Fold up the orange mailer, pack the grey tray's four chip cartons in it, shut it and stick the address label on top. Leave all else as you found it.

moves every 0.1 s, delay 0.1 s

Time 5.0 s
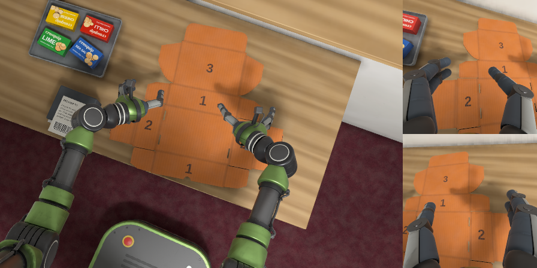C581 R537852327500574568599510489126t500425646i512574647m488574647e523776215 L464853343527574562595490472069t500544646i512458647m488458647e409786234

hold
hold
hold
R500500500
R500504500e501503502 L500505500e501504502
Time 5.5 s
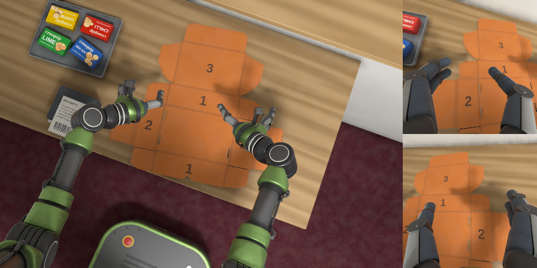C581 R536852327500574568599510489126t500425646i512574647m488574647e523776215 L464853343527574562595490471069t500544646i512458647m488458647e409786234

R500512499e501512502 L500512500e501513502
R499521498e501520502 L500522499e501521502
R499529498e502523505 L500528499e501525503
R499530499e502523505 L500530499e501526503
R500528500e502523505 L500528499e501526503
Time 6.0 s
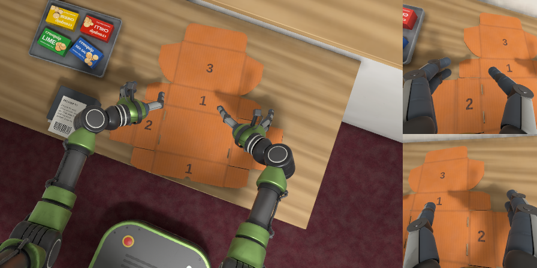C581 R536859327500574568599510489126t500425646i512574647m488574647e523782215 L464860343527574562595490471069t500544646i512458647m488458647e409791235

R500526499e501524503 L499527499e501526502
R500521499e500526500 L499522499e500526500
R500513498e499522498 L499514499e500521499
hold
L500500499
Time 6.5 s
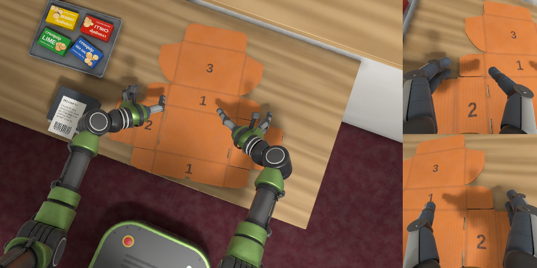C581 R536869327500574568599510489126t500425646i512574647m488574647e523793215 L464870343527574562595490471069t500544646i512458647m488458647e409802235

hold
hold
hold
R500517507501505494500 L502513503
R501532513502510488500 L503525505
R500535512501513485500 L503528505
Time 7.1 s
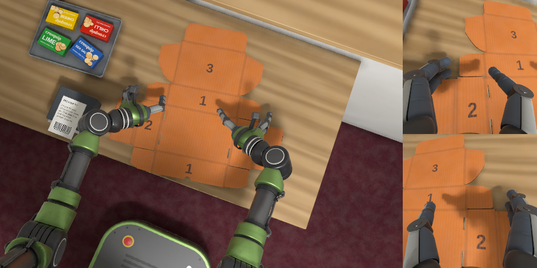C581 R537870328501573568599509488126t500425646i512574647m488574647e523793215 L464871343527574562595490471069t500544646i512458647m488458647e409803235

R500526506499512486500 L501522502
R499513500
Lm500499500
L500504497500500499500
hold
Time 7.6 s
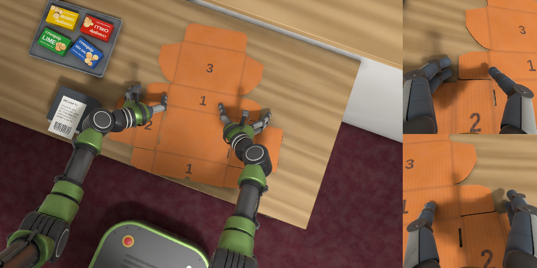C581 R537880331522571566596493475126t500425645i512574647m488574647e520791220 L465878345526573563595490471069t500544646i512458647m488459646e410802240

R500501499 Lm500498501
R500501499499500499500 Lm500498501
hold
Lm500497501
hold
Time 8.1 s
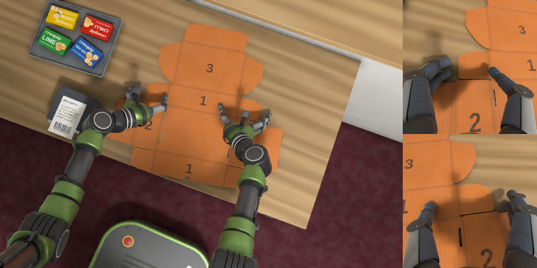C581 R537880331523571566596493474126t500424645i512574647m488574647e520791220 L465878345526573563595491471069t500544646i512458647m488458646e411802240

Rt500502501 B496500500
B484499500
B472498500
Lm500496502 B466498500
B473499499
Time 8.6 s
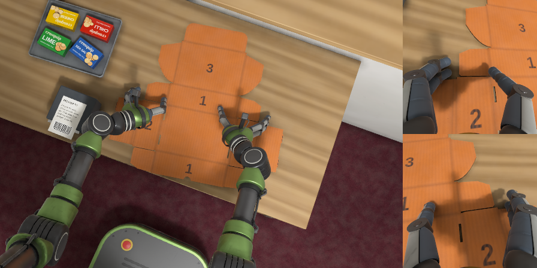C581 R536880327523571566596494473126t500424645i512574647m488574647e518791215 L464878342526573563595491471069t500544646i512458647m488458646e409802235

Lm500495501
hold
Rt500499500
Lm500499500
hold
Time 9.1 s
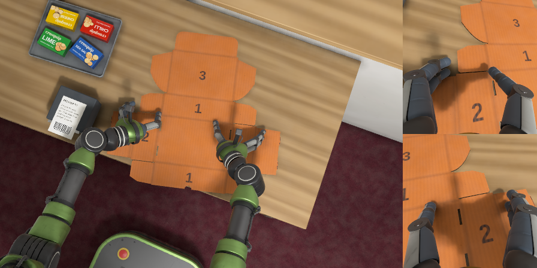C581 R533880319523571566596493474126t500425646i512574647m488574647e515791209 L461878333527573563595490471070t500544646i512458647m488455647e406802229

Lm500499501
Rt500503501 Lm500500501
hold
Rt500503500
Lm500500501
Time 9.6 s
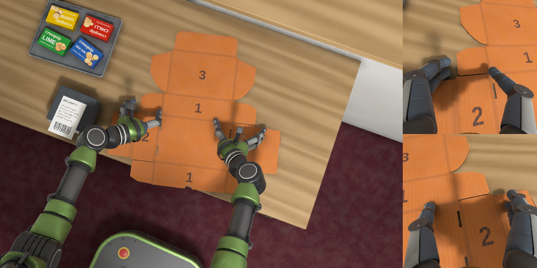C581 R533880319523572566596493474126t500424645i512574647m488574647e515791209 L461878334526573563595491471070t500544646i512458647m488456647e406802229

hold
Lm500501501
R500499499500500500500 L500500500500500500500
R499499494500500502500t500502501 L499500499499506500500
R497498486500500505500 L498499499499514499500m500501500
R495497480501499508500t500501501 L501490499497515499500
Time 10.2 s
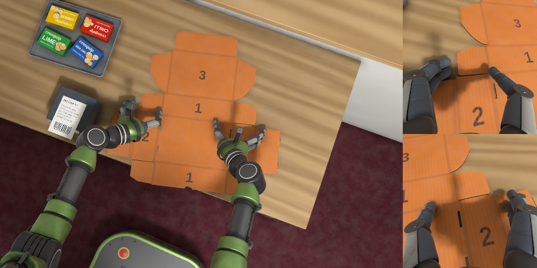C581 R533880319522572566596494474126t500426645i512574647m488574647e515792208 L461878334526573563595492470070t500544646i512458647m488456647e406802229

R494496476501499509500t500499500 L507476498495511501500m500501500
R494496475501499510500 L520473490489506506500
R495497474501500511500 L534482479483504512500
R493488477500500509500m500498501 L546494471478503517500
R491476482500501506500 L551500468476503519500
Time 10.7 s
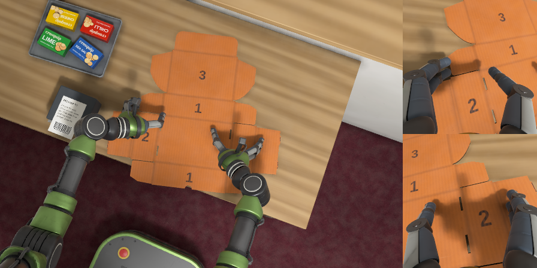C581 R531878310513573567597505475126t500426646i512574647m488576646e514797197 L466872331531581550590492457069t500544646i512458647m488457647e408801232

R481474479499502503500 L552502468475503519500
R469481470498503501500 L551503467475503519500
R459492458497504500500 L541509472479502516500
R454496453497504500500 L529518479486502511500
R454498451497504499500 L515523488492501506500
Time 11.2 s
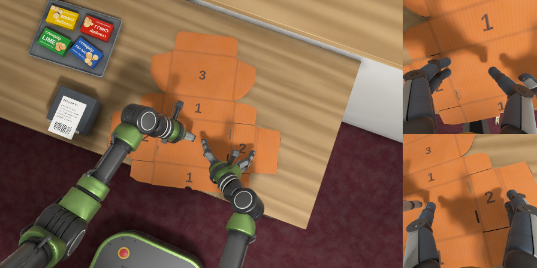C581 R522871299512575565595509472126t500426646i512574647m488574647e506803180 L487874317508598517589501454069t500544646i512458647m488457647e423793245

R454498452497504499500 L506522494
R454499452497504499500 L501515498
R454499453497504500500
R454500453497504500500
R455500454497504500500
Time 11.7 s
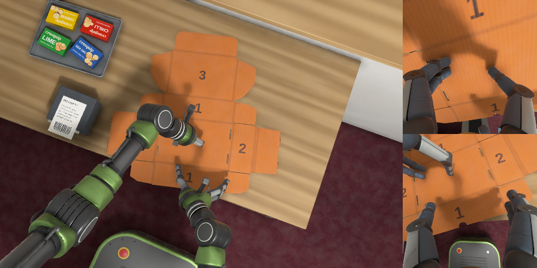C581 R502870279517578560594506465126t500426646i512574647m488573647e500805157 L491880314503599510588502453069t500543645i512458647m488457647e430787252

R457503455497504500500 Lt500502501
R460507458497504500500
R469521468 Lm500499500
R481538480
R492539490 Lt500503500
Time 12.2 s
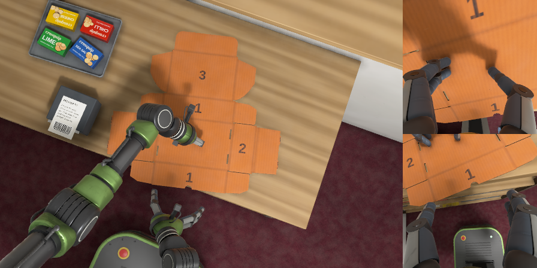C581 R485873261521581555591504460126t500426646i512574647m488573647e505803142 L491880314503599510588502453069t500543645i512458647m488457646e431786253

R497525497
R499510499 Lm500500501
R500502500 Lt500503501
hold
Lt500503501
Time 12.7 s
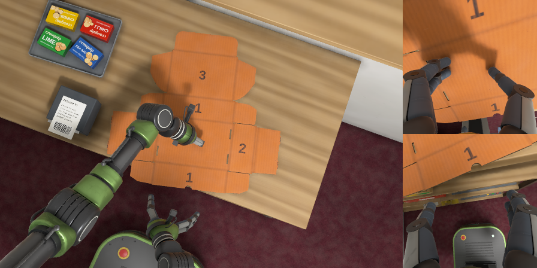C581 R483883258521581555591504459126t500426646i512574647m488573647e505803144 L491880314503599510588502453069t500543645i512458647m488457646e431786253

R500493500 L499503498t500504501
R500475501 L498491498
R504460504500499500500 L498482498
R514459514501497500500 L499481499
R525470524502494500500 Lt500499500
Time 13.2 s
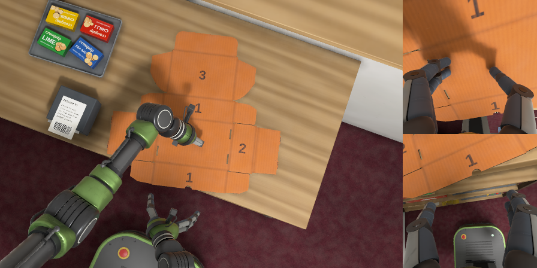C581 R483877259520581555591505460126t500426646i512574647m488573647e505803142 L491878314503600510588502453072t500546646i512458647m488457647e429788251

R535485536503491501500 Lt500498500
R541494544504490501500 L499499499t500497500
R544499547504489501500 Lt500498500
R545499548504489501500
R545499547504489501500
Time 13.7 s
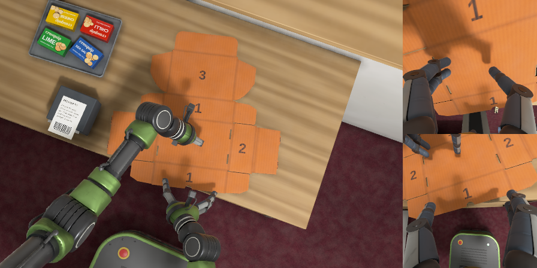C581 R497870273512579560595507471126t500426646i512574647m488573647e500804152 L490875314502599510588503453070t500544646i512458647m488457647e428790249

R546499547504489501500
R546499546504489500500
R546499547503489500500
R545499547503489500500
R540499543503490501500
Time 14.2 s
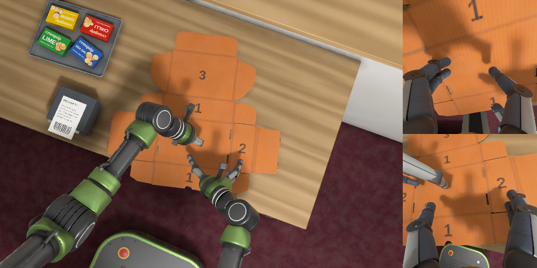C581 R516870294501575566599510488126t500426646i512574647m488573647e506804177 L490875314502599510588503453070t500544646i512458647m488457647e428790249

R527499528502493501500
Lt500500499
hold
hold
hold
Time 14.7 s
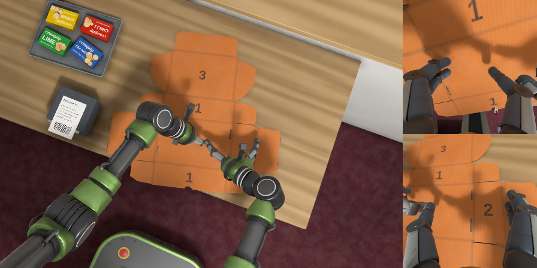C581 R527870305493574567599511498126t500425645i512574647m488573647e515798194 L491875314502599510588503454069t500544646i512458647m488457647e428790249

hold
R500500500
B502500500
B510501500
B522501500
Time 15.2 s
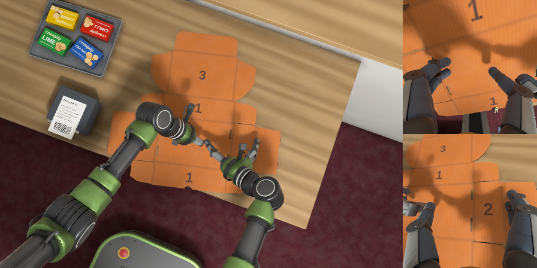C581 R527870305493574567599511498126t500425645i512574647m488573647e515798194 L490875314502599510588503453070t500544645i512458647m488457647e428790249

B533502501
B540502501
B540503501
B534502500
B522502500
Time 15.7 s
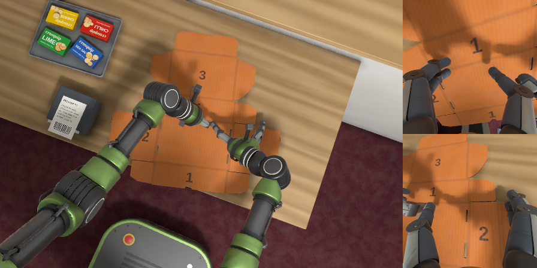C581 R532870322493574567599511498126t500425645i512574647m488573647e521798210 L496876330502599510588503454070t500544645i512458647m488457647e434789265

hold
hold
hold
hold
hold
